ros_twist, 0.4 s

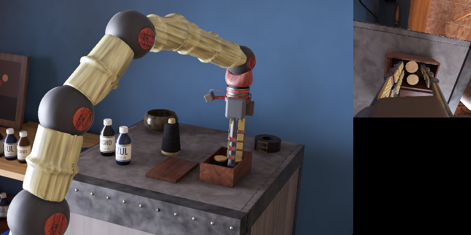R 649 -211 67, -1 0 -100, -98 -21 1, 53. Camera -861 -720 651, 87 40 -29, 43 -90 4

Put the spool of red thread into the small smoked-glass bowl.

twist: {linear: {x: 0.002, y: 0.000, z: -0.001}, angular: {x: 0.00, y: 0.01, z: 0.00}}
gripper: {position: 0.035}
